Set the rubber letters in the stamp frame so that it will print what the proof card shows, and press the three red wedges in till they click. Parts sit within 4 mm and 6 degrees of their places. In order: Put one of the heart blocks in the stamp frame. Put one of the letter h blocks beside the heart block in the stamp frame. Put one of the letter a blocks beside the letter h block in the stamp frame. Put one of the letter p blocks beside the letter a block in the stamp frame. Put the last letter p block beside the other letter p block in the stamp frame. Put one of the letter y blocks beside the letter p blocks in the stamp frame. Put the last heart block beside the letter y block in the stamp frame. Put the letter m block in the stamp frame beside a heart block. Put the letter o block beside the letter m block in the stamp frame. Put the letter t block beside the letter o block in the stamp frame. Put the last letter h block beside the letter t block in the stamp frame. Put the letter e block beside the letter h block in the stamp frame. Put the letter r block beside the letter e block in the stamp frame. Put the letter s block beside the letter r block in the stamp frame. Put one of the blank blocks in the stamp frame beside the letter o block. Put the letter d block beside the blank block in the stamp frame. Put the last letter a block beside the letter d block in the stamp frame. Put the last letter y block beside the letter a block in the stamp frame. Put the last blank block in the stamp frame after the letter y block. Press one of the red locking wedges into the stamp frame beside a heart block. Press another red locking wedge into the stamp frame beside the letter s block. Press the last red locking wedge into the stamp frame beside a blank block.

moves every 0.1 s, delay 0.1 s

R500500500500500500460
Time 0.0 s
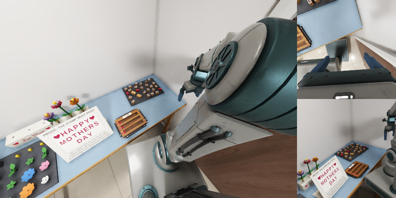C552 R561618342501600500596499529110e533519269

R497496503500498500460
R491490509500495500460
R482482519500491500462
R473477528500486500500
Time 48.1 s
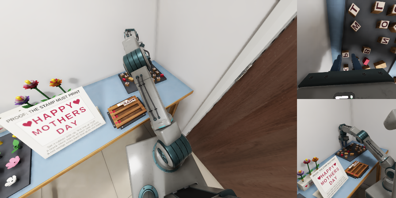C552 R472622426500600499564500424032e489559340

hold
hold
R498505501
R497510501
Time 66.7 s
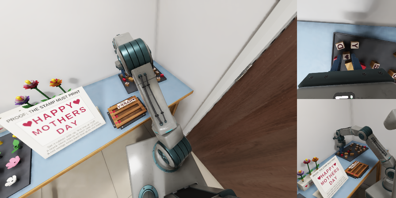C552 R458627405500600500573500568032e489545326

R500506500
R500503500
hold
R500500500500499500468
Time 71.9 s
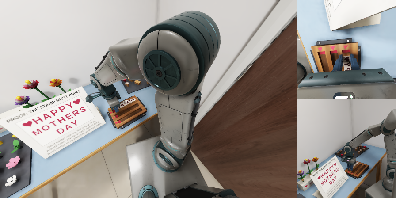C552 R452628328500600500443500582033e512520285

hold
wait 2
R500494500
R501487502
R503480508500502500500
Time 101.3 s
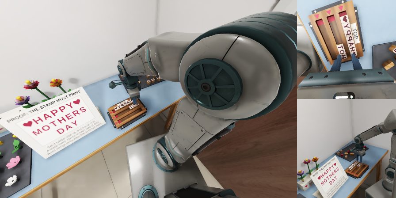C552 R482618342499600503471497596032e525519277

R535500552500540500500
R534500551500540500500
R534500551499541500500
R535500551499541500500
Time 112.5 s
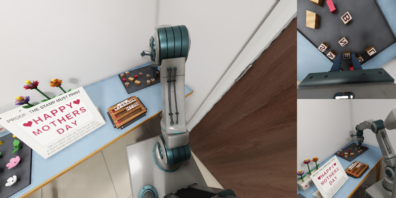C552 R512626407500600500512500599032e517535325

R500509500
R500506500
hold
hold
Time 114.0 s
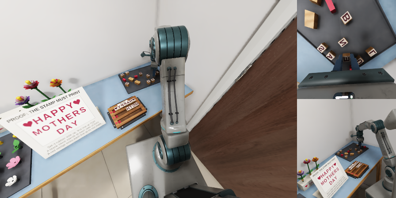C552 R512623407500600500512500599023e517534324

R491481483500496500500
R482488469500492500500
R476495457499489500500
R470499447499487500500
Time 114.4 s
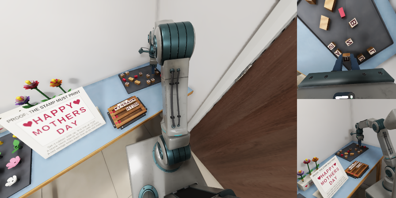C552 R507616398500600500504500600023e517528314

R466500441500485500500
R465500438500484500500
R465500437500484500500
R465500438499485500500
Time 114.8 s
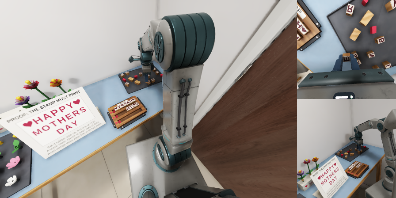C552 R494616375500600501483499599023e518522296

R465499438499485500500
R465499438499485500500
R465500438499484500500
R465500439499485500500
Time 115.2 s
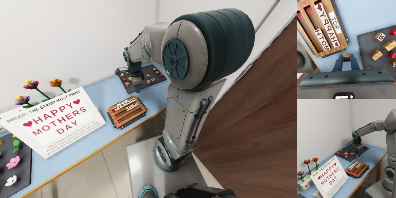C552 R480616350500600500463500593023e522519281

R467500443499486500500
R474501453500488500500
R481504466499491500500
R489509481499495501500
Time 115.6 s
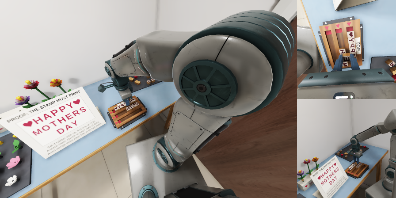C552 R468617329500600501446500584023e524519274

R494513491
R498514497
R499512499500500500500
R499508501
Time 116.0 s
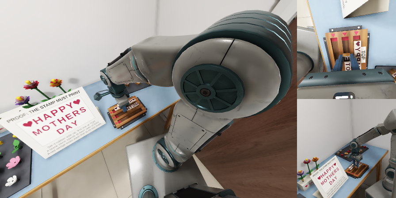C552 R466622325500600500444500583023e523519275

R500505500
R500503500
hold
hold
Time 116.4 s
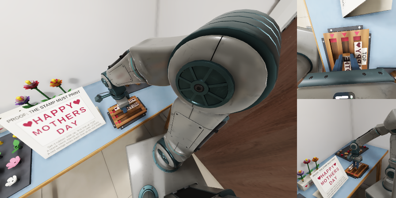C552 R465624325500600500444500583023e522519276

hold
R501502500
R501505500
R501508501
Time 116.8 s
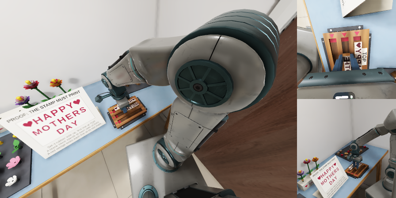C552 R466625325500600500444500583023e522519276

R500509501
R501508501
R501506501
hold
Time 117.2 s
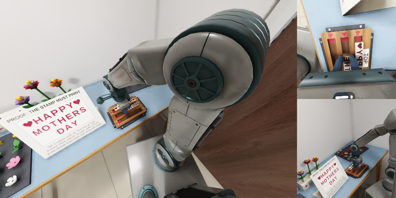C552 R466628325500600500444500583023e521519278

hold
R500502501500500500510
R500502501500500500509
R501501500
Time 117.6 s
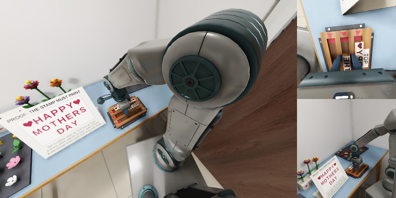C552 R466628325500600500443500583032e520519278

hold
hold
hold
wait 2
R499493500
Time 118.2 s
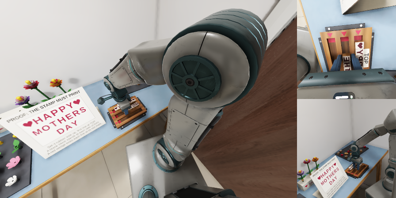C552 R466628325500600500444500583032e520519278

R499486501
R500479505500505500500
R500477510500512500500
R499481519500522500500
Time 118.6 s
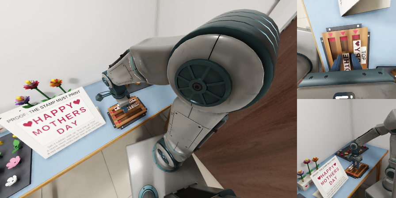C552 R466621327500600500450500586032e522519276

R498489527500531499500
R497496534500539499500
R497499537500544500500
R497499539500546500500
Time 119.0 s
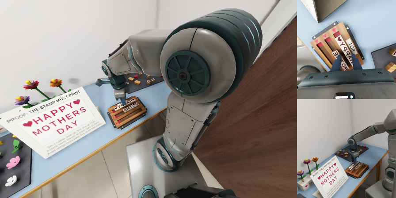C552 R465618340500600500498500600032e519519283

R497500540500546500500
R497500539500546500500
R497500539500546500500
R497500539500546500500
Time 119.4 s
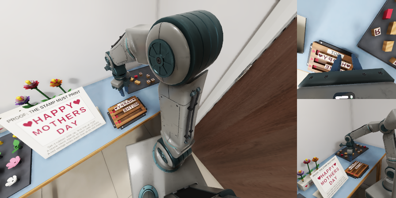C552 R464618355500600500559500581032e513522293

R497500539500546500500
R497500538500546500500
R497500539500545500500e482511522
R497501538500544500500
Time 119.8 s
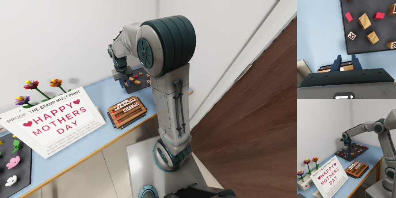C552 R462618371500600499596500530032e507526303

R497501536501542500500
R498503529501535500500
R499506521500525500500
R499509512500515500500
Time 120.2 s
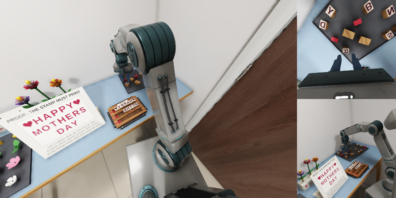C552 R462619383500600500598500481032e501530310

R500510506500507500500
R500507502
R500504500
hold
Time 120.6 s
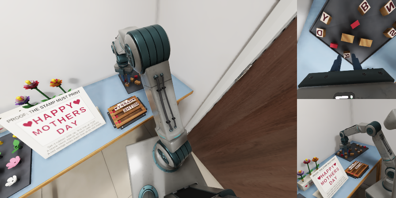C552 R462622385500600500597500475032e500532312

hold
R500500500
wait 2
R500505499
R501510498500499500500
R501514498
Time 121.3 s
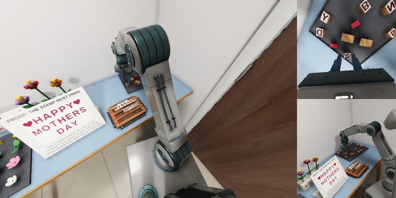C552 R461623384500600500597500475032e499532313

R501513499
R500510500
R500506500
R500503500
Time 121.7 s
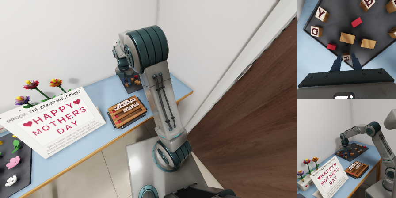C552 R462628384500600500597500476032e499532313

hold
hold
R500500500500500500468
hold
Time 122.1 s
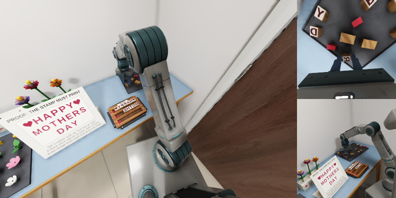C552 R462629384500600500597500476032e499533314

hold
hold
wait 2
R500493500
R500486500
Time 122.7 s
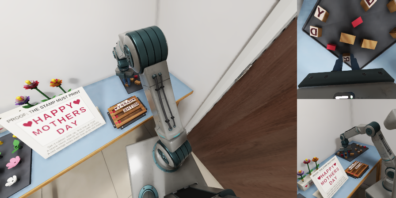C552 R462628384500600500597500476023e499532313

R500479499
R500476499500499500500
R500476495500494500500
R500481489500488500500
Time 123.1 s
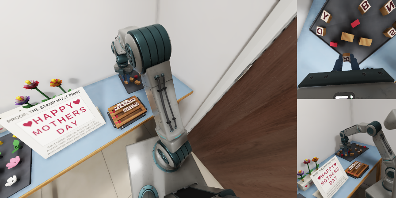C552 R462619383500600500598500479023e501530310

R500489480500478500500
R500496472500469500500
R500499465500461500500
R500499461500457500500
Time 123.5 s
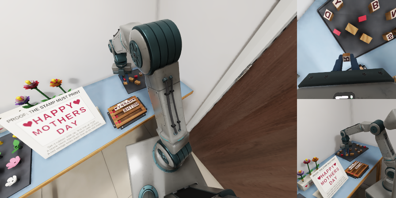C552 R461616373500600500598500518023e506526303

R500500460500455500500
R500500460500455500500
R500500459500455500500
R500500459500455500500
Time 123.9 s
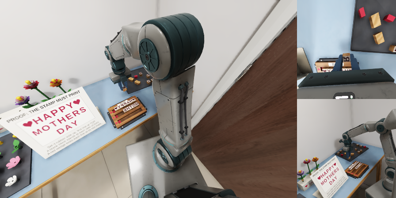C552 R461616357500600500568500573023e512522294

R500500460500454500500
R500500460499454500500
R500499459499454500500
R500499459500455500500
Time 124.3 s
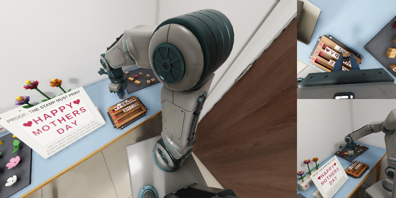C552 R461616340500600500511500599023e517520284

R500500460500456500500
R500500463500458500500
R500502470500466500500
R500504478500475500500
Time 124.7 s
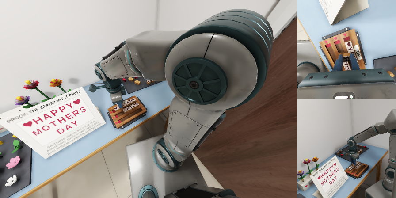C552 R461617326500600501456499590023e522519276

R500509487499485500500
R500513494499493500500
R501514499500498500500
R500512500
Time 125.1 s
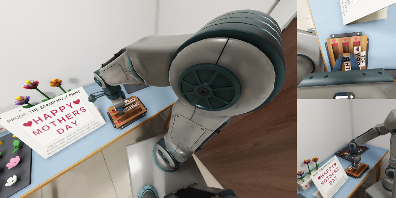C552 R461621322500600500443500582023e522519276

R500509500
R500506500
hold
hold
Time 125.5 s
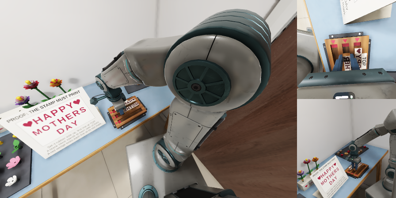C552 R461624322500600500443500582023e521519277

hold
R500502500
R500505500
R501508500
R501509501
R501508501
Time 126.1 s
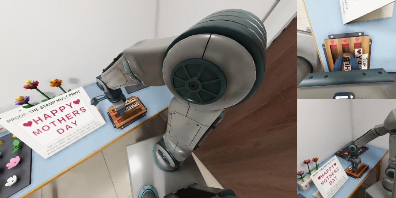C552 R461626322500600500443500582023e520519278

R501506501
R501503501
hold
hold
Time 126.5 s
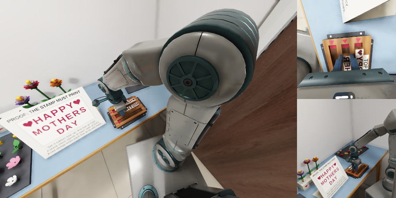C552 R462628322500600500443500582023e519519279

R500500500
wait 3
R500500500500500500510
R500500500500500500509
hold
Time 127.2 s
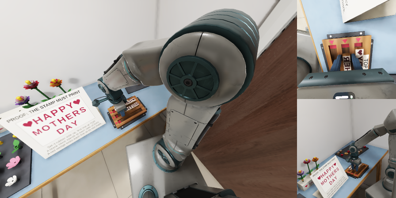C552 R462628322500600500443500582032e519519279

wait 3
R500494500
R501488501
R501481501
R501478501
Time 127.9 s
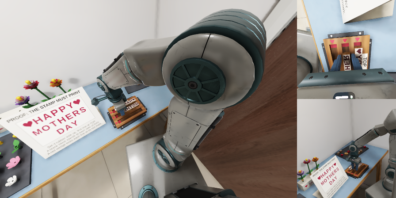C552 R462624323500600500443500582032e521519277

R504481507
R510488516
R518495530
R524498541500501500500
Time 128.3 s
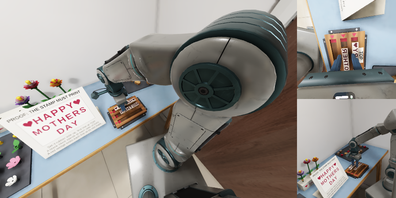C552 R466618329500600500443500582032e523519276

R530500551
R533500557500501500500
R535501560500501500500
R536500561
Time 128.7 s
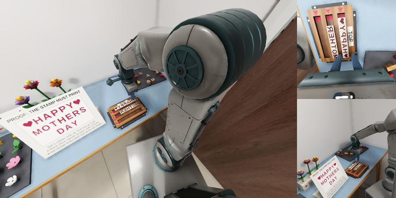C552 R478618351500600500445500583032e520519284

R536500560501501500500
R536500559501501500500
R534501558501502500500
R533501556
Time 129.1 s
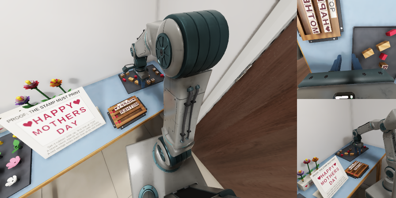C552 R493618374500600500446500584032e518523299

R527504546
R519507533
R510509518
R505509509
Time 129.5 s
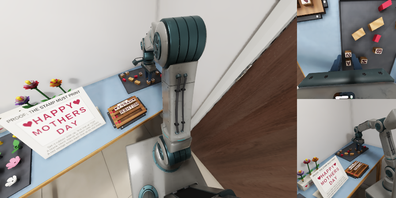C552 R501620389500600500446500584032e517527310

R502507503
hold
R500502500
hold
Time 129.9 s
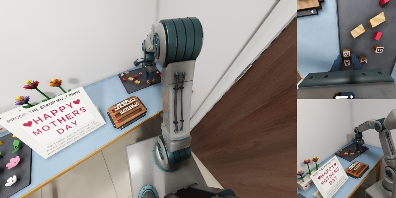C552 R502622390500600500447500585032e517527311

hold
hold
R500505500
R500510500
R500514500
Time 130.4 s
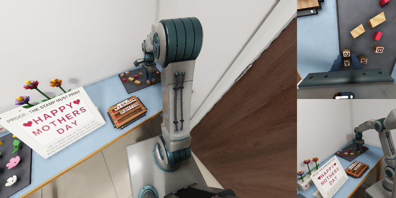C552 R502624390500600500447500585032e517528312

R500513500
R500510500
R500506501
hold
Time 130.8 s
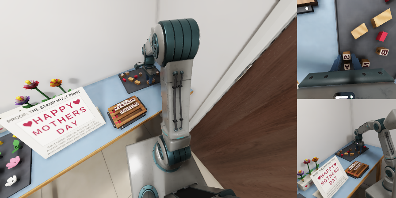C552 R502628390500600500447500584032e516528314

R500501500
R500500499500500500468
hold
hold
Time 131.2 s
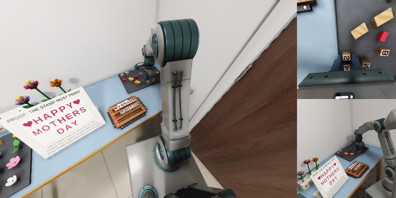C552 R502629390500600500447500585023e516528314

hold
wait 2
R500494500
R500487500
R500479500
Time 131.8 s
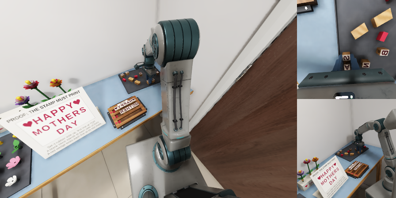C552 R502627390500600500447500585023e517528313

R499475500500501500500
R497476496500506500500
R494480490499512500500
R489488482499522500500
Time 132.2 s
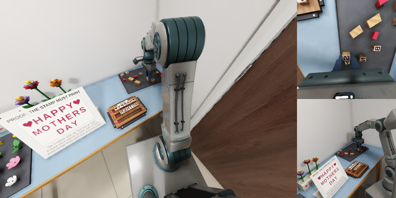C552 R501617388500600500454500589023e517526308

R484495475500532500500
R480500468500540500500
R478500465499543500500
R477500464499545500500
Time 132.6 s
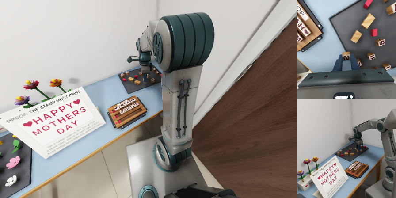C552 R493616376500600500503500600023e517523299

R477500464499546500500
R477500463499547500500
R477500463499547500500
R477500463499547500500
